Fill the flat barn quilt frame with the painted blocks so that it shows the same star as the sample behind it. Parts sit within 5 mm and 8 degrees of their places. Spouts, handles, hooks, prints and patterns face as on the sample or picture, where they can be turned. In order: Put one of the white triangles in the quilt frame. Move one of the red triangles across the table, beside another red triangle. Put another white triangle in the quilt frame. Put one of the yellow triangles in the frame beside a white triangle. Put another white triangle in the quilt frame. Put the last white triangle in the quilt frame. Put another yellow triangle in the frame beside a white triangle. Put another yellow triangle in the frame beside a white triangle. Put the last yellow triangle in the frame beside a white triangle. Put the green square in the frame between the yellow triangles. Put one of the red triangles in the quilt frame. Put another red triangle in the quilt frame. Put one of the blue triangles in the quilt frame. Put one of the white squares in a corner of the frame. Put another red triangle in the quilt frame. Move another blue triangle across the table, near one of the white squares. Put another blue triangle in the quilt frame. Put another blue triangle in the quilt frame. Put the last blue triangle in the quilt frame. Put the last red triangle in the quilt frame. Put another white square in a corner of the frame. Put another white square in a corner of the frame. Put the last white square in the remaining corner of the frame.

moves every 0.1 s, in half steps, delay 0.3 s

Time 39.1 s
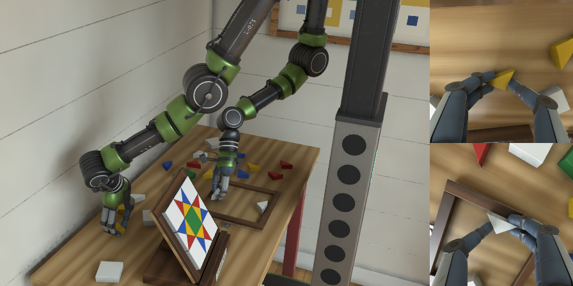C526 R512707569483599501486497599026t500477646i512520646m488521646e584614628 L441710522500600500548500588021t500518645i512480646m488480646e500602519

Rm500499500
R504502502i500506502
R504500502
R504492502i500506501
R503478505t500503500i500500501m500498500
R499460514499500498500t500504499i500496499
R496446528t500507498i500492498m500495499
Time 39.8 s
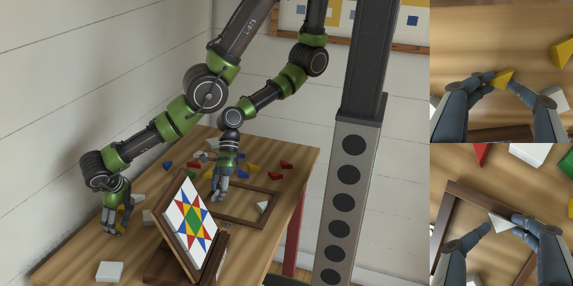C526 R512707568483599501486497599034t500474646i512526647m488525647e584614628 L441710522500600500548500587021t500518645i512480647m488481646e500602519

R491448552500500496500t500501500i500496499m500499500
R487458573t500501500m500499500 L503496501
R482474587500500496500t500497501i500500501m500501501 L503488501
R481486594500498493500 L504478502
R479494598 L511458507
